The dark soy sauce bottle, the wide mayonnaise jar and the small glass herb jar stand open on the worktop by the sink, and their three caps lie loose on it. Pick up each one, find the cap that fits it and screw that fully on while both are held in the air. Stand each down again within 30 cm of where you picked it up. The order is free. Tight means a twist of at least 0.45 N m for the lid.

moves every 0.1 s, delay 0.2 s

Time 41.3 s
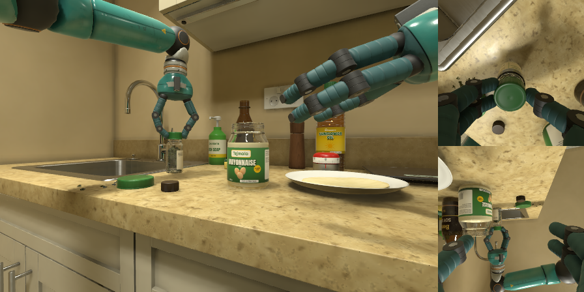C502 R530490316429539558437500423090t500446645i512553647m488553647e625471229 L474495385500600500595500531029t500524645i512478646m488477646e428448328

hold
hold
hold
hold
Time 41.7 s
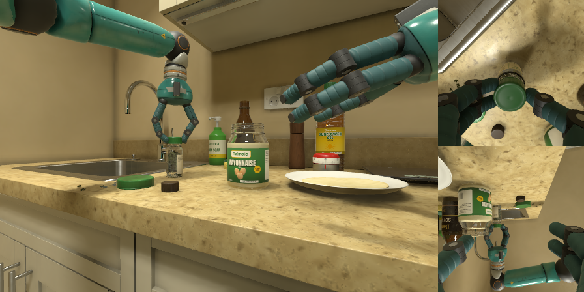C501 R530490316429539558437500423090t500446645i512553647m488553647e625471229 L474496385500600500595500531029t500524645i512478646m488477646e427449328

L500502500t500479492i500517495m500516495
L500503500t500493498i500506499m500506499
Lt500501500i500499500m500499500
L500500500t500502500i500498500m500498500
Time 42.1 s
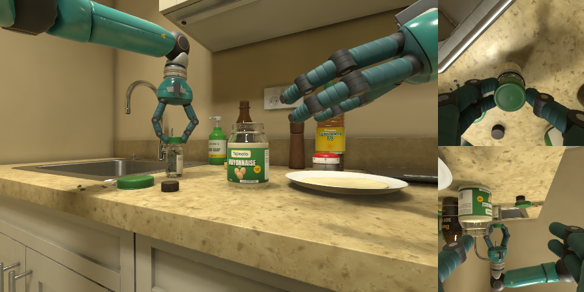C501 R530490316429539558437500423090t500446645i512553647m488553647e625471229 L474496385500600500595500531030t500524645i512477646m488476646e427449328

L501489500t500503500i500497500m500497500
L503476499499498500500t500504500i500496500m500497500
L508468493498485499500t500509500i500490500m500491500
L514468486496471498500t500507500i500492500m500493500
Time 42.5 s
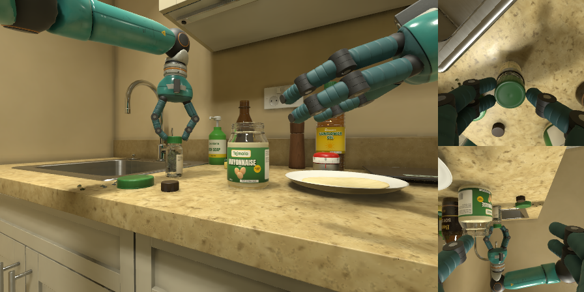C502 R530490316429539558437500423090t500446645i512553647m488553647e625471229 L474491385500600499595500532037t500528645i512474647m488473646e429447327

L519474485495461496500e508487496
L522481487495456495500e506488496
L523484491495454494500t500501501
L524485495496453493500
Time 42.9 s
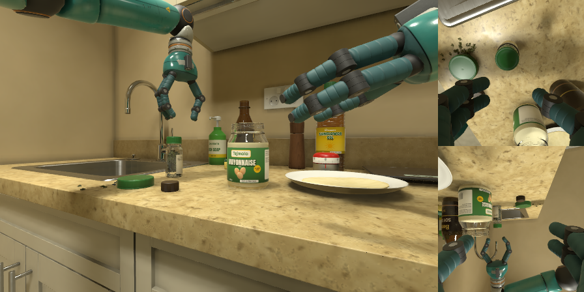C502 R530490316429539558437500423090t500446645i512553647m488553647e625471229 L482479379507600494565500576051t500534645i512466647m488467646e432441326

L525486499498453493500
L524487502499453493500
L524488504501452492500
L524488504502452492500
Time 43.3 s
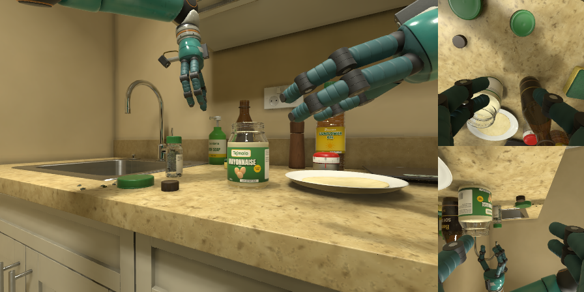C502 R530489316429539558437500423090t500446645i512553647m488553647e625471229 L493473378520598500500500600052t500535646i512466647m488467646e433439325

L525488504503453492500e502486494
L527487505505453493500
L530487507506453494500
L531488508506456495500
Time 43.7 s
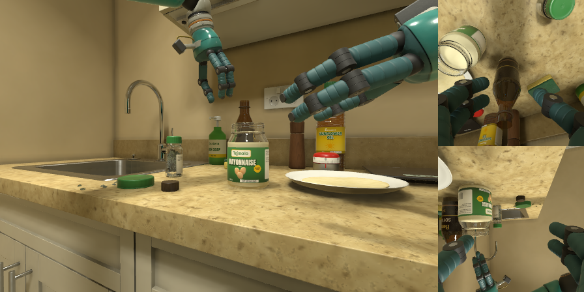C502 R530489316429539558437500423090t500446645i512553647m488553647e625471229 L504467381524595522434500575052t500535646i512466647m488466646e434433322

L529492509505467497500
L523497508503480499500
L513499505502491499500
L504500502
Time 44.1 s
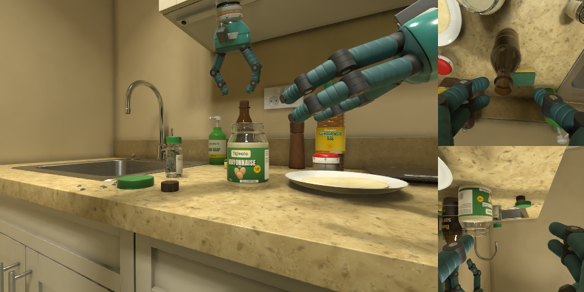C501 R530490316429539558437500423090t500446645i512553647m488553647e625471229 L516464384513592537406500534052t500535646i512466647m488466646e449429321

hold
L499500500500500500500
L500502500t500495500i500504500m500504501
L502510503i500505500
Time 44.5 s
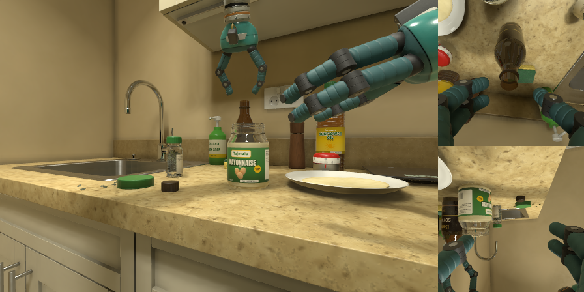C502 R530490316429539558437500423090t500446645i512553647m488553647e625471229 L517464385513591539405500532052t500535646i512466647m488466646e450429321

L503519506t500494500i500505500m500505500
L503521507t500494500i500505500m500505500
L503517506t500494500i500505500m500506500
L502509504t500494500i500505500m500505500
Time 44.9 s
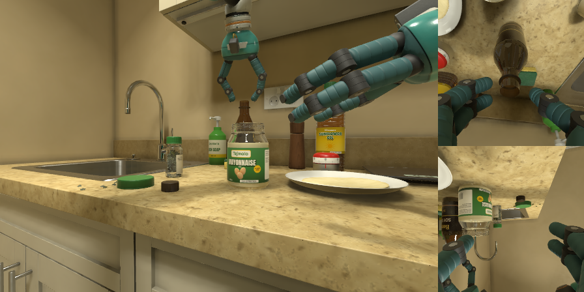C502 R530490316429539558437500423090t500446645i512553647m488553647e625471229 L518470387513591538405500532040t500529646i512471647m488471647e450432323

Lt500494500i500505500m500505500
Lt500494500i500505500m500505500
Lt500494500i500505500m500505500
Lt500494500i500505500m500505500
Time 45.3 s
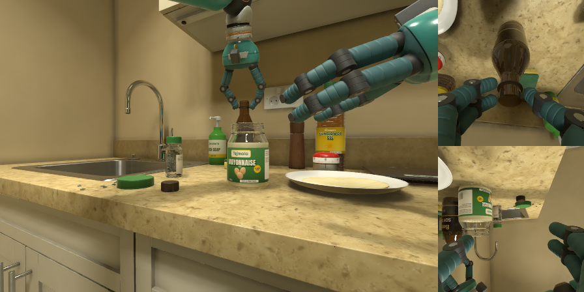C502 R530490316429539558437500423090t500446645i512553647m488553647e625471229 L519473388513591539405500532029t500522646i512477647m488477647e451433323

Lt500499500i500505500m500505500
Li500505500m500505500
Lt500497499i500501500m500501500
Lt500485494i500507497m500507497
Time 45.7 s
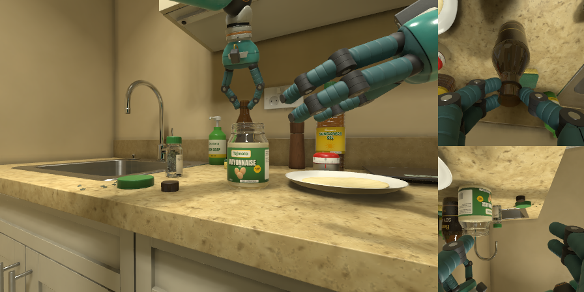C502 R530490316429539558437500423090t500446645i512553647m488553647e625471229 L519473388513591539405500532020t500520646i512482647m488483647e451433323

Lt500475489i500514494m500514494
Lt500470484i500521490m500521490
Lt500472485
Li500522491m500522491
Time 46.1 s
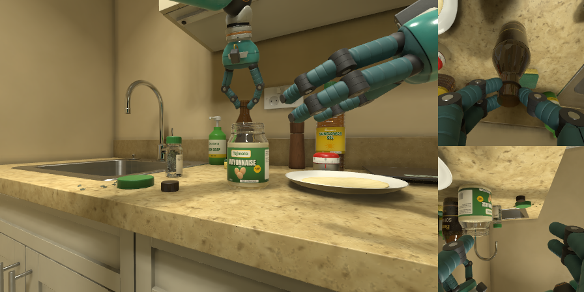C502 R530490316429539558437500423090t500446645i512553647m488553647e625471229 L519473388513591538405500532016t500515645i512482646m488483646e451433323

hold
hold
L498489497
L493478493
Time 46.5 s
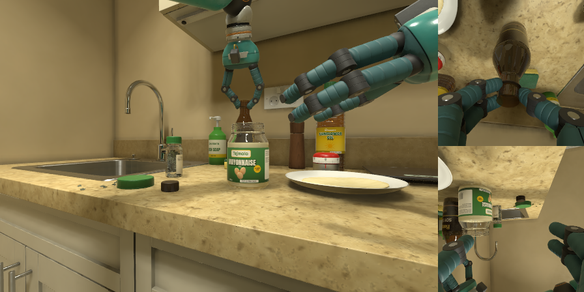C502 R530490316429539558437500423090t500446645i512553647m488553647e625471229 L519473388513591538405500532016t500515645i512483646m488483646e451433323

L481471486
L468472479500501500500
L459479475499503500500e454489488
L455487473499504500500e448494487
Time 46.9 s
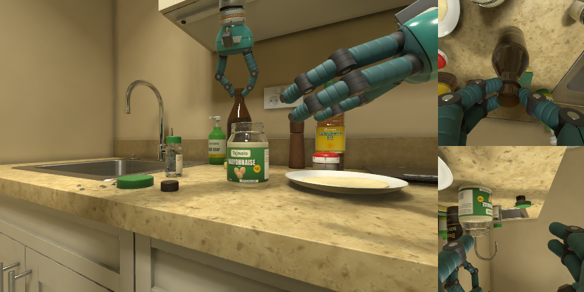C502 R530490316429539558437500423090t500446645i512553647m488553647e625471229 L511463382513591539406500533016t500515645i512482646m488483647e442429321

L453492472499505501500
L454493472499505501500e450511489
L457495471498505500500e454516489
L462496469498505500500e460518490
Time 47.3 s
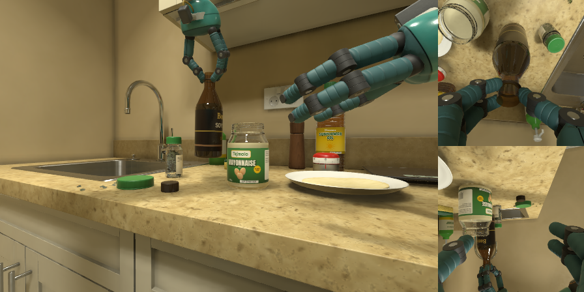C502 R530490316429539558437500423090t500446645i512553647m488553647e625471229 L490459371516592537408500539016t500515645i512482646m488483647e419430315

L475496466499504501500
L490499464499504501500
L510502463499505500500
L525504464499505500500
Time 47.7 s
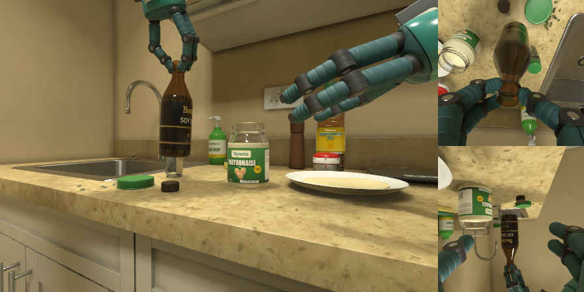C502 R530490316429539558437500423090t500446645i512553647m488553647e625471229 L479459356517592535411500545016t500515645i512482646m488483647e405435311

L537505466498505501500
L543506468498505501500t500474486i500522490m500522489e526485507
L545507468499505500500e529484506
L545505469500505500500e531485506
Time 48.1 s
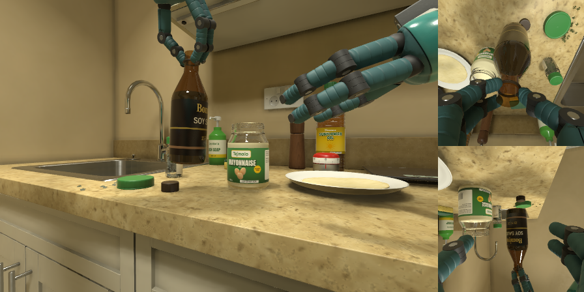C502 R530490316429539558437500423090t500446645i512553647m488553647e625471229 L493461341519593532415500552015t500515645i512482646m488483647e412431313

L545505468499505500500e535486506
L544504469499505500500e537486504
L543502469e539485501
L541500469500502499500e539485498
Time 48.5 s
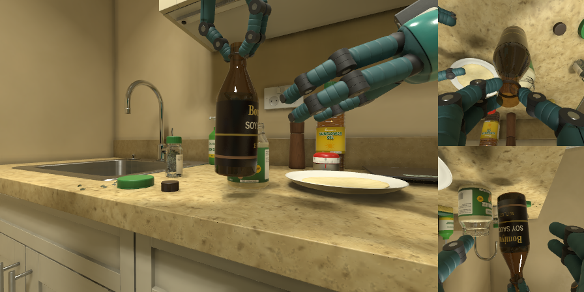C502 R530490316429539558437500423090t500446645i512553647m488553647e625471229 L510464329521593530418500557015t500515645i512482646m488483646e423426315

L533500474
L524499481
L512498490
L503498497
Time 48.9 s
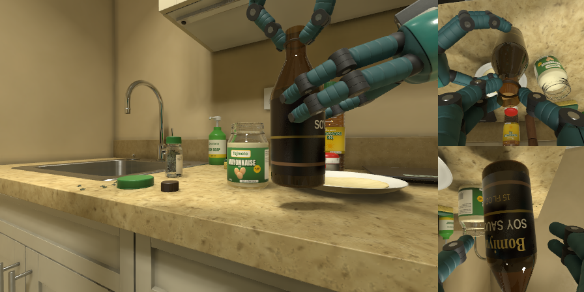C502 R530490316429539558437500423090t500446645i512553647m488553647e625471229 L526465317522593530420500559015t500515645i512482646m488484646e439420314

hold
hold
Rt500505500i500496500m500496500
Rt500506500i500495500
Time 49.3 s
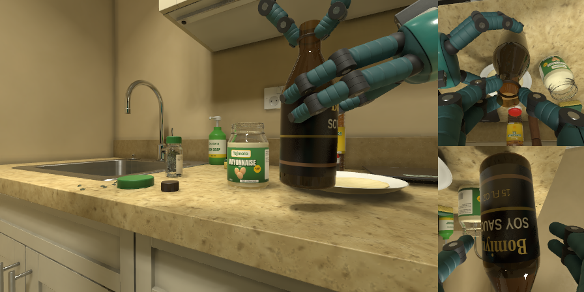C502 R530490316429539558437500423090t500446645i512553647m488553647e625471229 L528465315522593530420500559015t500515645i512483646m488483646e443419314

Ri500495500m500496500
Ri500495500m500495500
Ri500495500
Rt500501500i500495500m500495500
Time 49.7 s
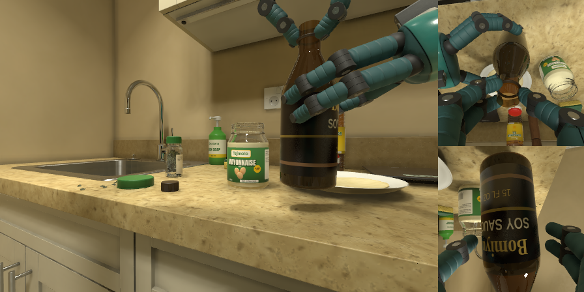C502 R530490316429539558437500423079t500452645i512548647m488548647e625471229 L528465315522593530420500560015t500515645i512483646m488483646e443419314

Rt500502500i500495500m500495500
Rt500503500i500495500m500495500
Rt500504500i500495500m500495500
Rt500504500i500495500m500495500
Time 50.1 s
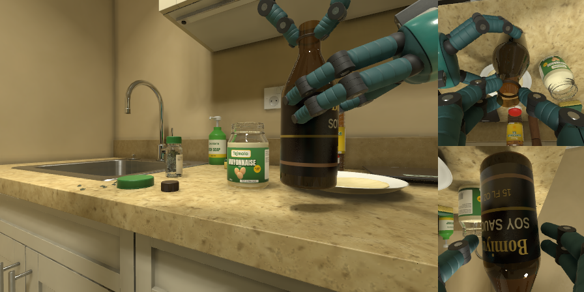C502 R530490316429539558437500423072t500454645i512542646m488543647e625471229 L528465315522593530420500560015t500515645i512483646m488483646e443419314

Rt500505500i500495500m500495500
Rt500505500i500495500m500495500
Rt500505500i500495500m500495500
Rt500501500i500499500m500499500
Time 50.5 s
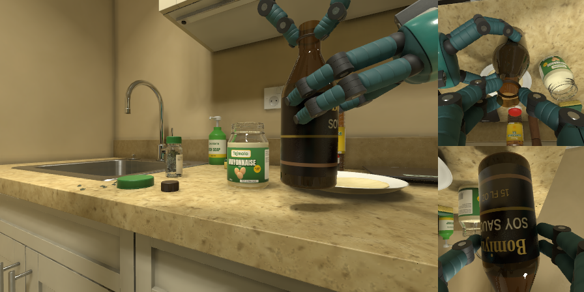C502 R530490316429539558437500423062t500458645i512537647m488538647e625471229 L528465315522593530420500560015t500515645i512483646m488483646e443419314

Rt500512499i500492499m500491499
Rt500524496i500483497m500482497
Rt500531492i500477494m500476494
Ri500477494
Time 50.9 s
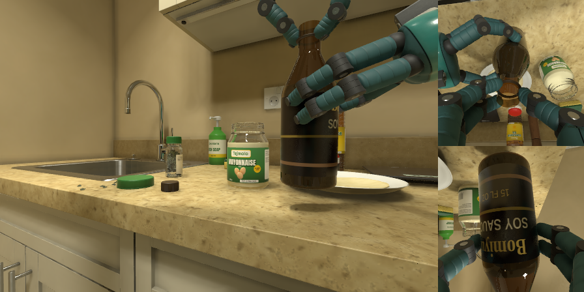C502 R530490316429539558437500423059t500460645i512535647m488537647e625471229 L528465315522593530420500560015t500515645i512483646m488483646e443419314

Rt500531491i500475494m500474494
Rm500475494
hold
L500500500t500480491i500517493m500516494
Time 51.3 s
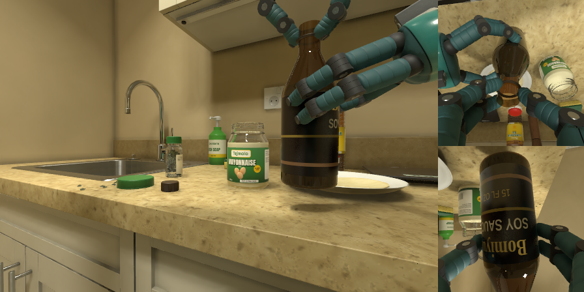C502 R530490316429539558437500423056t500462645i512534646m488536646e625471229 L528465315522593530420500560015t500515645i512483646m488483646e443419314

Lt500493497i500506498m500506498
L500498500499499501500t500501500i500499500m500499500
L500494500494495504500t500502500i500498500m500498500
L501491500488491506500t500502500i500497500m500497500
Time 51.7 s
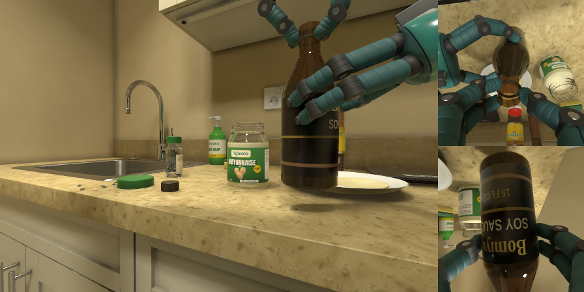C502 R530490316429539558437499423056t500462645i512534646m488536646e625471229 L528465315521593529419500559018t500517645i512482646m488482646e443419314

L502491501486488508500t500503500i500496500m500496500
L502492502485488508500t500512500i500490500m500490500
L501491501485488508500t500511500i500492500m500492500
L500492501487489507500m500494500
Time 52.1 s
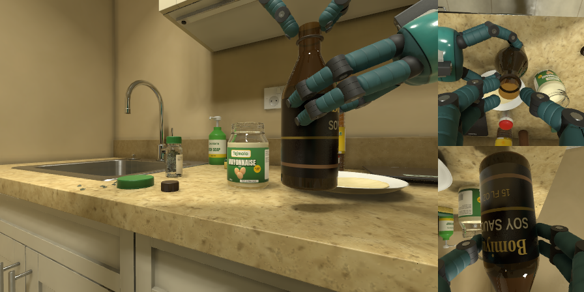C502 R530490316429539558437500423056t500462645i512534646m488536646e625471229 L529461315508599512411501546028t500522646i512476647m488477646e451419314

L501495500492493505500
hold
hold
L499500500
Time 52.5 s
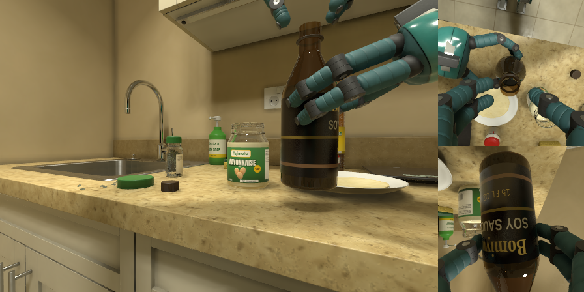C502 R530490316429539558437500423056t500462645i512534646m488536646e625471229 L529458315500600499407500536042t500530645i512471647m488471646e456420313

hold
hold
L497493505t500504500i500496500m500496500
L492486513
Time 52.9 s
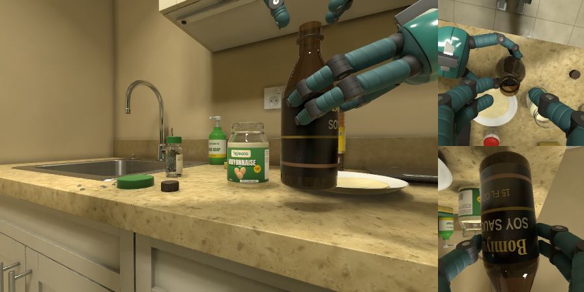C502 R530490316429539558437500423056t500462645i512534646m488536646e625471229 L528459315500600500407500536042t500530645i512471647m488471646e456420313

L485489524500499500500t500503500i500497500
L478497533500498500500
L471510534500496500500
L467521529501495500500
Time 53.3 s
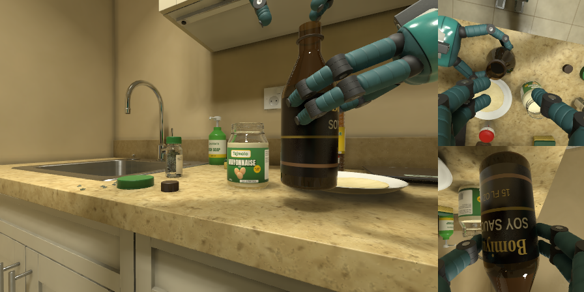C501 R530490316429539558437500423056t500462645i512534646m488536646e625471229 L522455325500600499406500534049t500533645i512468647m488468646e452421315

L465529522501495500500e463512507
L464533517500494500500
L464536514500494500500
L465537512500494500500
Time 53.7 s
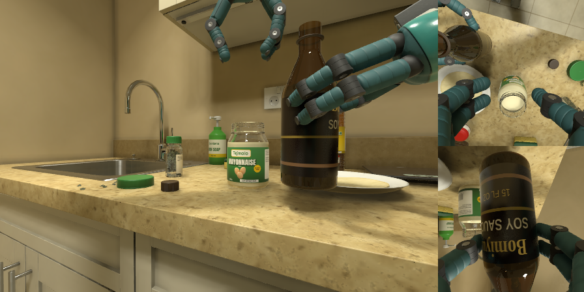C502 R530490316429539558437500423056t500462645i512534646m488536646e625471229 L508466336500600500404500526049t500534645i512468647m488468646e437426319

L465538511500494500500
L466538510500494501500
L468539510500494501500
L469541510500494500500
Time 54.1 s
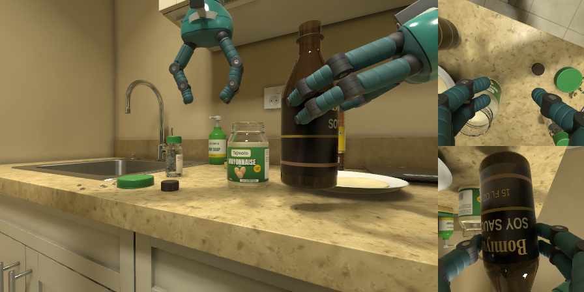C502 R530490316429539558437500423056t500462645i512534646m488536646e625471229 L493483341500600500402500517049t500534645i512468647m488468646e422434320

L473542508500496500500
L478542506500497500500e482513497
L486536504e489508498
L493527502
